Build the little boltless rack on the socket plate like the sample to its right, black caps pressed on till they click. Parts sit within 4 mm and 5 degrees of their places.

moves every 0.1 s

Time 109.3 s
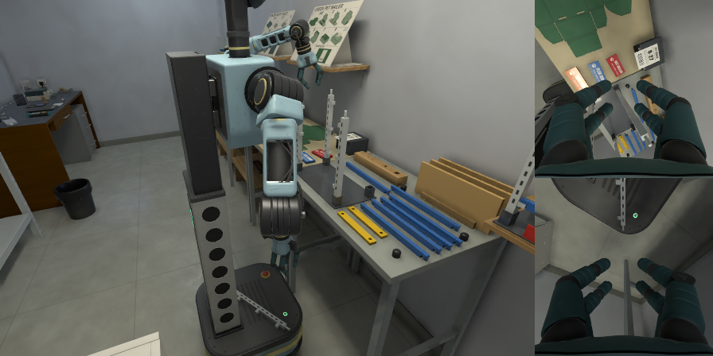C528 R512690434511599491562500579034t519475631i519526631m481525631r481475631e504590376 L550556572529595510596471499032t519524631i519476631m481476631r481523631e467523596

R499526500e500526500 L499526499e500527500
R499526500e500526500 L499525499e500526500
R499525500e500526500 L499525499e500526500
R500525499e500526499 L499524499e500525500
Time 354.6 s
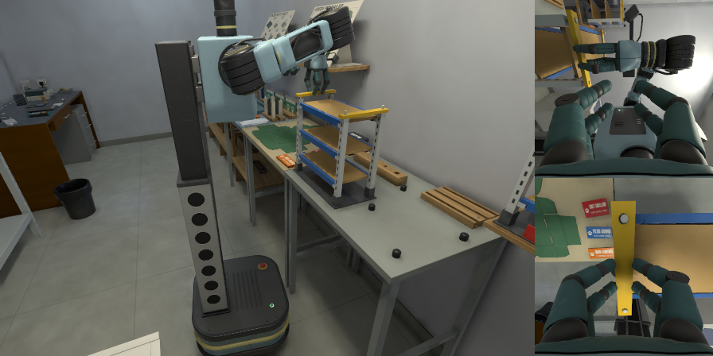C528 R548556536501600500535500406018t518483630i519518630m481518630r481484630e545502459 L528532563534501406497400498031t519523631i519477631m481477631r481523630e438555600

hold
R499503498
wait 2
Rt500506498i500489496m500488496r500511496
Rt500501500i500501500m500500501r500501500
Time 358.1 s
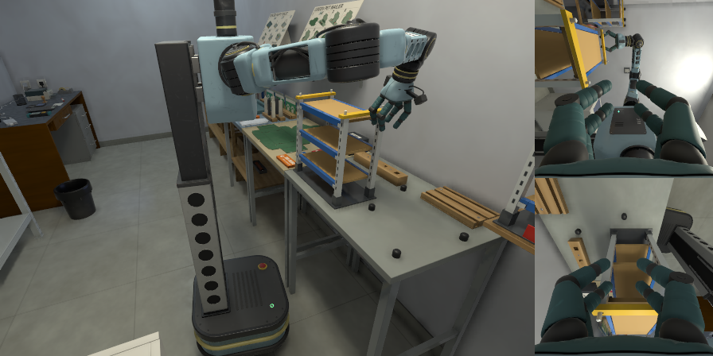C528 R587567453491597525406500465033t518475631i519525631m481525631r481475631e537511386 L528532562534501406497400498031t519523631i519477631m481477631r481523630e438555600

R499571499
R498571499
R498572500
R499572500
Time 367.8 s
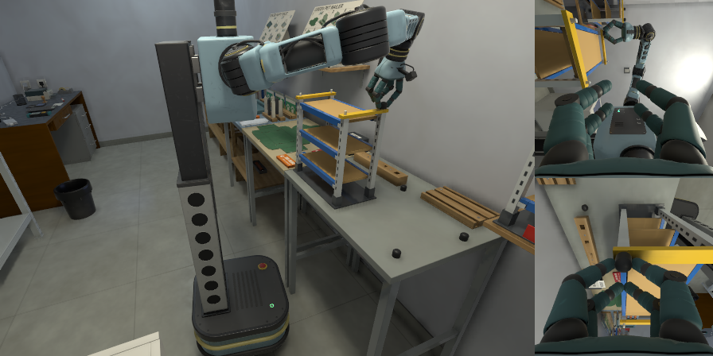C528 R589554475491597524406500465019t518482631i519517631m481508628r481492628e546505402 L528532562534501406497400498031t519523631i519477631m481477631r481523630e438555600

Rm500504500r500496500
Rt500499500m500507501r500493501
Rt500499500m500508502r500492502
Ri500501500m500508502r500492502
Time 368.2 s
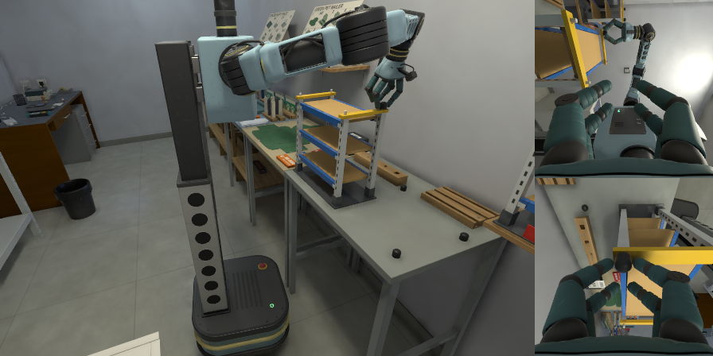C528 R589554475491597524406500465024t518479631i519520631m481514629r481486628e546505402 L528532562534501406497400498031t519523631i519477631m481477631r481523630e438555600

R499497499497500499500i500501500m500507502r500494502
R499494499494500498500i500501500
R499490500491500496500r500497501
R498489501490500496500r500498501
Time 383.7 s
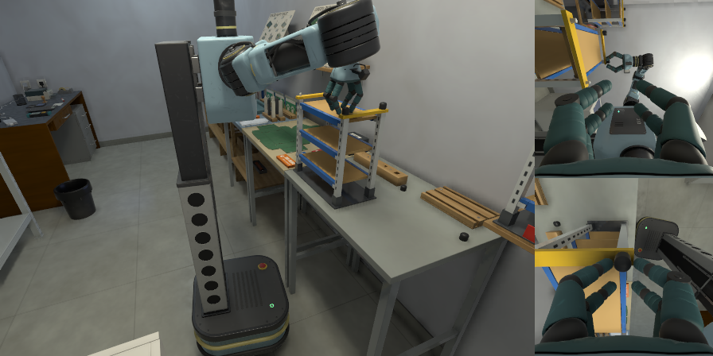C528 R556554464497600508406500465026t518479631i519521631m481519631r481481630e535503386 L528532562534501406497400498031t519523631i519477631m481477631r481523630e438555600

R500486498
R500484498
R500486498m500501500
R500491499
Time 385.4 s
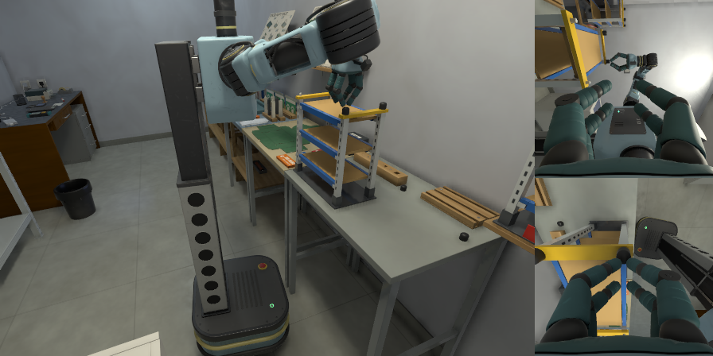C528 R556549463497600508406500465003t518491631i519510631m481511631r481488631e535501386 L528532562534501406497400498031t519523631i519477631m481477631r481523630e438555600

Rt500505500i500495500m500495500r500504500
R499500499i500495500m500495500r500504500
R499505499r500504500
R499510499i500497499m500499500r500501500
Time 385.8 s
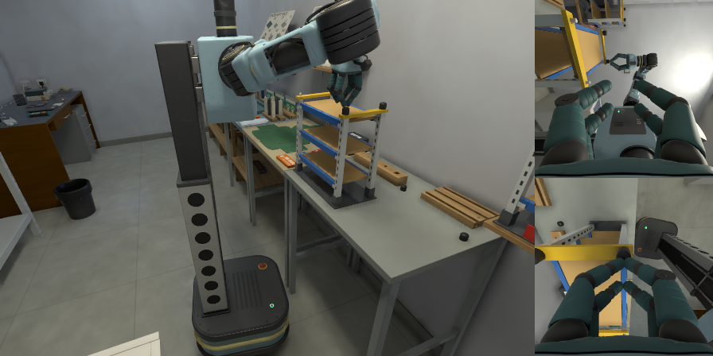C528 R556549463497600508406500465000t518494632i519507632m481506631r481492631e535501386 L528532562534501406497400498031t519523631i519477631m481477631r481523630e438555600

R499514499t500505498i500493497m500495498r500505498
R499516499t500507497i500490495m500492496r500508496
R500516499
hold
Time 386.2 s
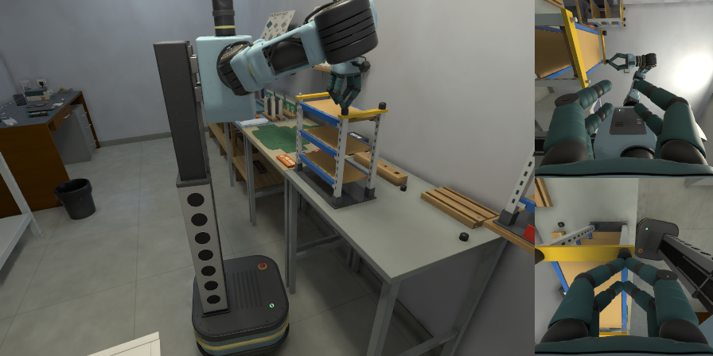C528 R556550464499600507406501465000t518495630i519509632m481505631r481493630e535502387 L527532563534501406497400498031t519523631i519477631m481477631r481523630e438555600

R502501498500500500500
hold
hold
hold
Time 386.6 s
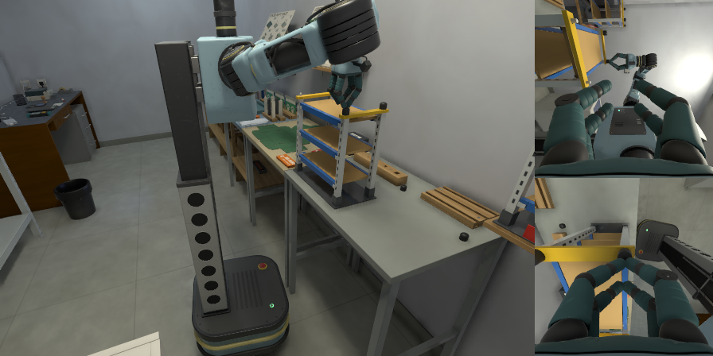C528 R557550463499600506406501465000t518495631i519509632m481505631r481493630e535502387 L528532562534501406497400498031t519523631i519477631m481477631r481523630e438555600

hold
hold
hold
R499495498502500502500
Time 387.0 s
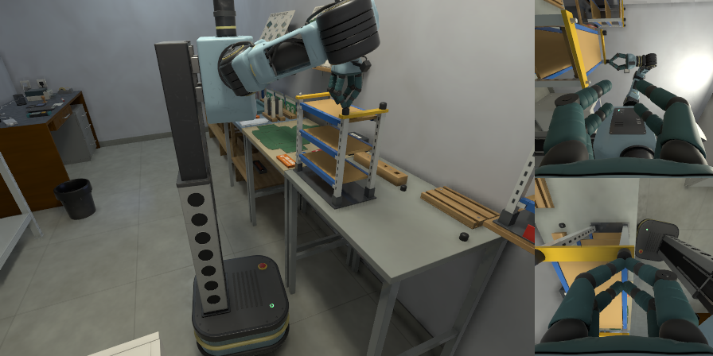C528 R557550463499600507406502465000t518495631i519508631m481505631r481493630e535502387 L528532562534501406497400498031t519523631i519477631m481477631r481523630e438555600

R499490498503500503500t500501499i500494497m500498498r500503498
R499489498t500494500i500503499m500506500r500496500
Rt500490501i500508500m500510501r500492501
R498497499t500491500m500509501
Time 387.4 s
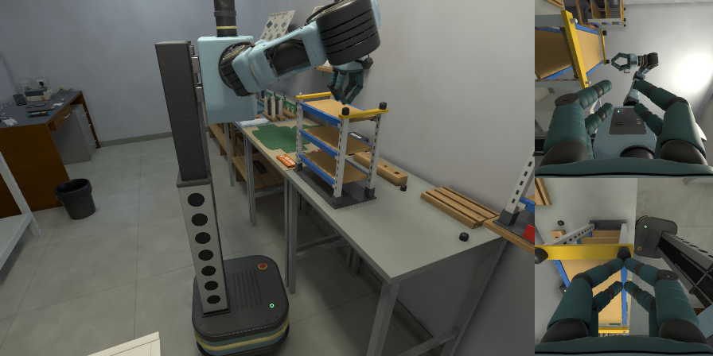C528 R557547463497600509406500465002t518491631i519509631m481509631r481490630e534502386 L528532562534501406497400498031t519523631i519477631m481477631r481523630e438555600

hold
Rm500503500
hold
Rt500504500i500495500m500494500r500505500
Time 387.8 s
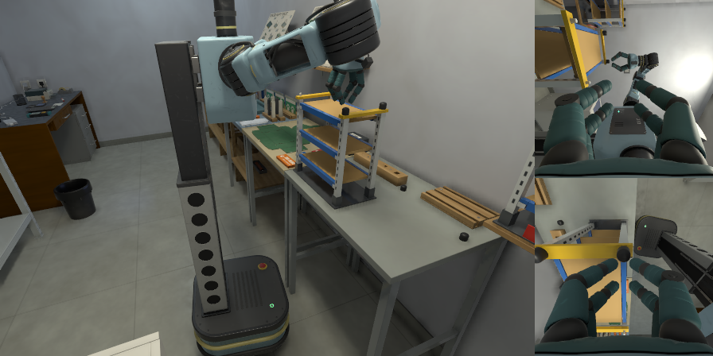C528 R557547463496600509406500465014t518485631i519515631m481515631r481485631e534502386 L528532562534501406497400498031t519523631i519477631m481477631r481523630e438555600

Rm500494500
Rt500504500i500495500r500505500
Rt500504500i500494500m500494500r500505500
Rt500504500i500495500m500494500r500505500
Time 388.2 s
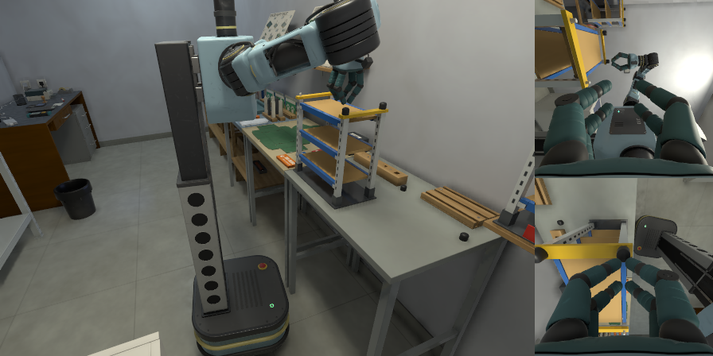C528 R556547463496600509406500465002t518490631i519509631m481508631r481491631e534502386 L528532562534501406497400498031t519523631i519477631m481477631r481523630e438555600

Rt500504500i500495500r500505500
R499503499t500505500i500496500r500504500
R499508500t500504499i500493497m500492497r500507497
R499512500t500515492i500476486m500475485r500524486
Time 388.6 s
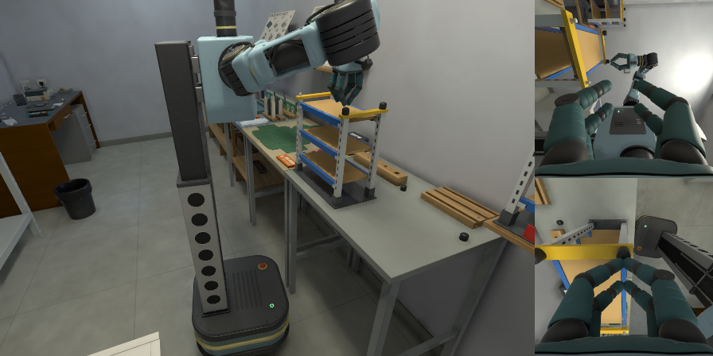C528 R556549463496600509406500465000t518494631i519506632m481506632r481493632e534502386 L528532562534501406497400498031t519523631i519477631m481477631r481523630e438555600

R499514500t500511494i500482490m500482490r500518490
R499513500t500504499i500493497m500493497r500508497
R499514500t500508497i500486494m500486493r500515493
R499516499t500521487i500468478m500467476r500533476
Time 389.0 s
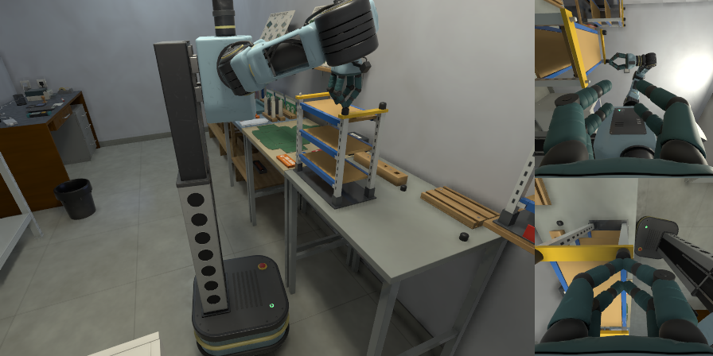C528 R556550464498600508406501465000t518494630i519504630m481505632r481494631e535502386 L527532563534501406497400498031t519523631i519477631m481477631r481523630e438555600

Rt500531476i500457458m500455456r500545456
R503501498500500500500t500533474i500455455m500454452r500546453
Rt500532476i500456456m500455453r500545454
hold
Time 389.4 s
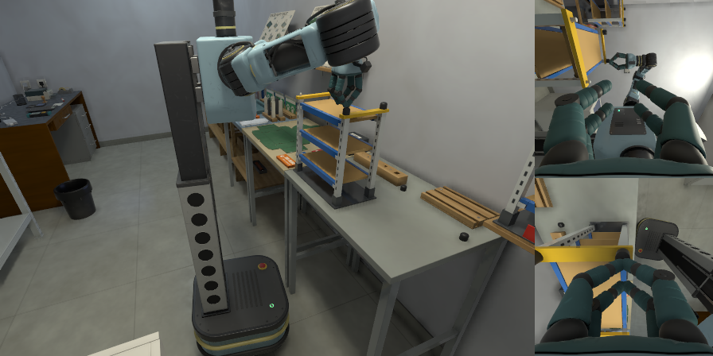C528 R557550463498600507406501465000t518495629i519504630m481504631r481495631e535502387 L528532562534501406497400498031t519523631i519477631m481477631r481523630e438555600

hold
hold
R496494499502500501500t501531477i500457457m500456454r500544455
R496489499t501523485i500465472m500464469r500536470
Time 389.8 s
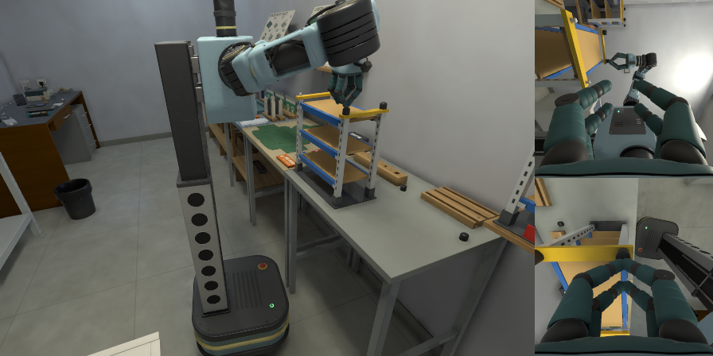C528 R557549463498600508406501465000t518495629i519504630m481504631r481495631e535503386 L528532562534501406497400498031t519523631i519477631m481477631r481523630e438555600

R497489499t501505496i500489492m500488490r500512491
Rt500491501i500509500m500509499r500492499
Rt500490502i500511501m500511500r500489500
hold
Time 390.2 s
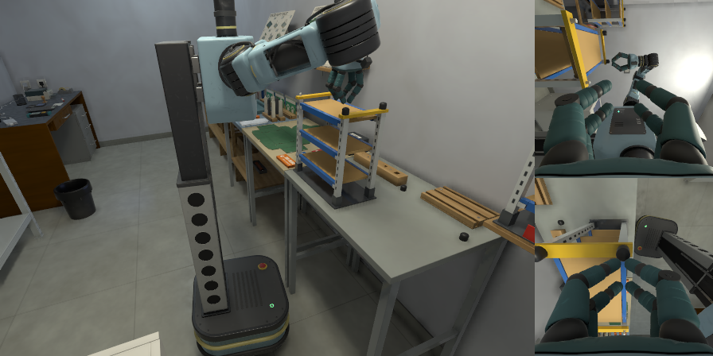C528 R556547463497600509406500465007t519487630i519511630m481512630r481489630e535502386 L528532562534501406497400498031t519523631i519477631m481477631r481523630e438555600

hold
hold
R500494499t500491500i500511500m500510500r500490500
R500489499t500491500
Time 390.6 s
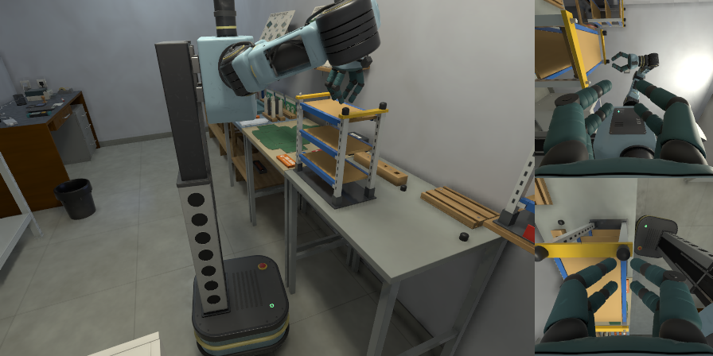C528 R556546463497600509406500465021t519481631i519518631m481519631r481481631e535502386 L528532562534501406497400498031t519523631i519477631m481477631r481523630e438555600

R500489499m500508500
Ri500504500
hold
hold
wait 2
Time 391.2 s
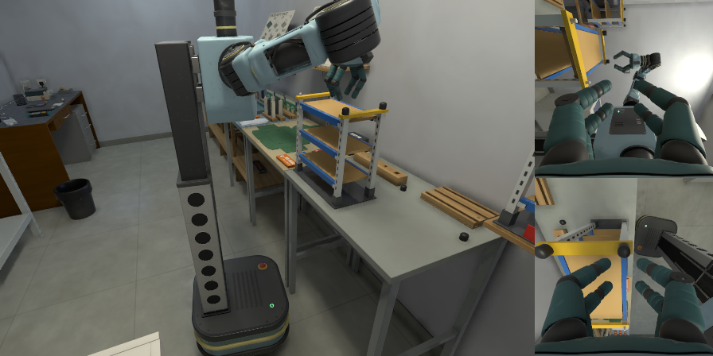C528 R557544463497600509406500465032t519476631i519524631m481524631r481475631e535501387 L528532562534501406497400498031t519523631i519477631m481477631r481523630e438555600

B500499502
R498500498500501500500 B500498505
R497500497 B500497507
R497500495500502500500 B500496509
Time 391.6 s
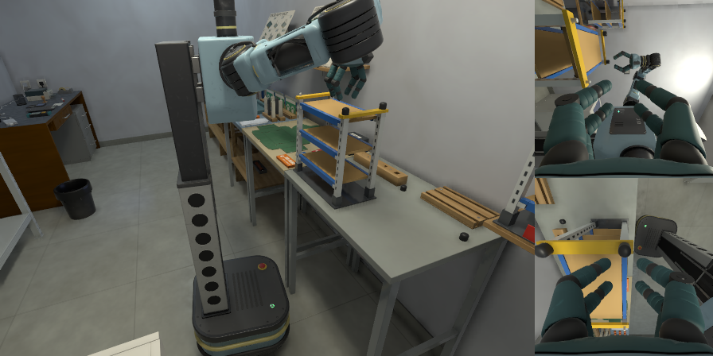C528 R557544464497600509406500465032t519476631i519524631m481524631r481475631e536501386 L527532563535501407497400498031t519523631i519477631m481477631r481523630e436555599

R496499495500503500500 B500495511
R495499494500504500500 B500494514
R495500494500504500500 B500493515
R494500493500504500500 B500492517
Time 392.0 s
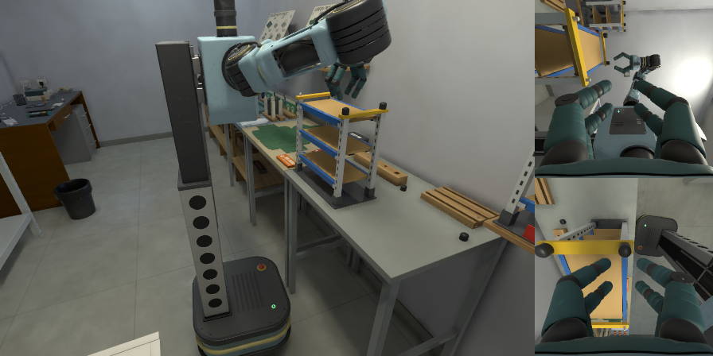C528 R557544464497600509406500465032t519476631i519524631m481524631r481475631e539501386 L524532563539501408497400498031t519523631i519477631m481477631r481523630e432555596

R494500493500504500500 B500492519
R493500492500505501500 B500492520
R493499492500506501500 B500491521
R492499492500506500500 B500490522
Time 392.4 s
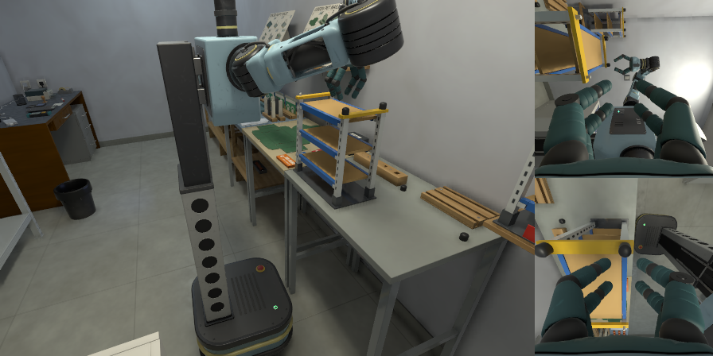C528 R557544464496600509407500464032t519476631i519524631m481524631r481475631e544502385 L520532563544501410498400498031t519523631i519477631m481477631r481523630e426555590

R492500491500506500500 B501490522
R492500491500506500500 B501490523
R492500491500506500500 B500490523
R492500491500506500500 B500490523
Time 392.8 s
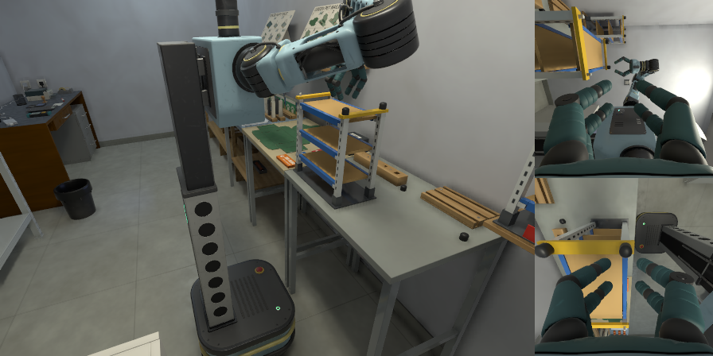C528 R557544464497600509407500464032t519476631i519524631m481524631r481475631e550503384 L515532563551501414498400497031t519523631i519477631m481477631r481523630e420555583

R491499491500506500500 B500490523
R492499491500506500500 B500490523
R493500492500506500500 B500491522
R494500492500505500500 B500491520
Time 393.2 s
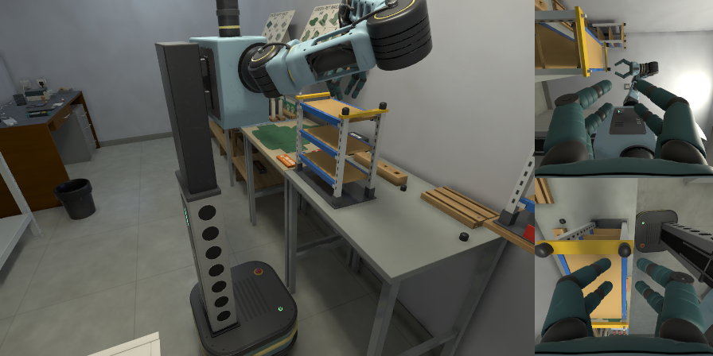C528 R557544464497600509407500464032t519476631i519524631m481524631r481475631e556504384 L510532562557501418498400497031t519523631i519477631m481477631r481523630e414555576

R494500493500505500500 B500491519
R494500493500505500500 B500492518
R494500493500505500500 B500493517
R494499494500504500500 B500494515
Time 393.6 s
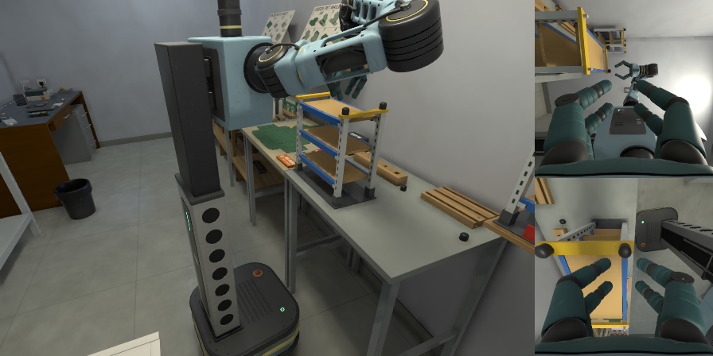C528 R557544464497600509406500465032t519476631i519524631m481524631r481475631e561504384 L507532561562501421498400497031t519523631i519477631m481477631r481523630e410555570

R494499495500503500500 B500494512
R496500495500503500500 B500495510
R497500496 B500496508
R497500496500502501500 B501498506
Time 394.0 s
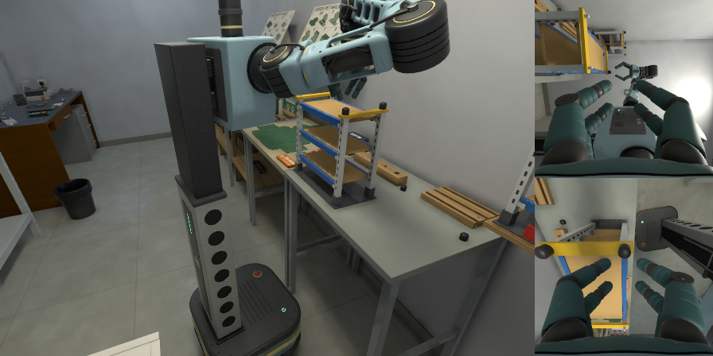C528 R557544463497600509406500465032t519476631i519524631m481524631r481475631e564505384 L505532561564501423498400497031t519523631i519477631m481477631r481523630e407555566

B500499504
hold
hold
hold
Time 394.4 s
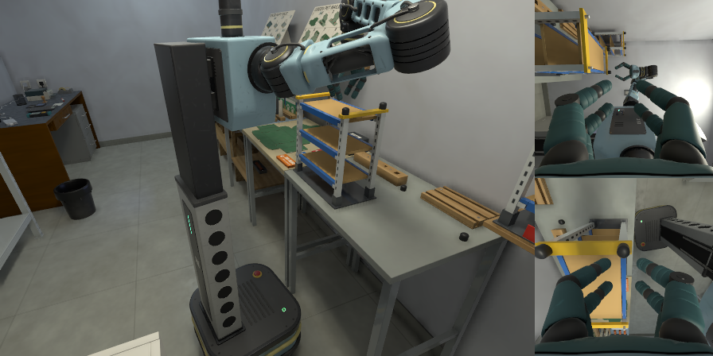C528 R556544463496599509406500465032t519476631i519524631m481524631r481475631e565505384 L504532561564501423498400497031t519523631i519477631m481477631r481523630e407555566

hold
hold
L500500499
R499499499e500502501 L499503499e500504500
Re500505501 L499507499e500508500
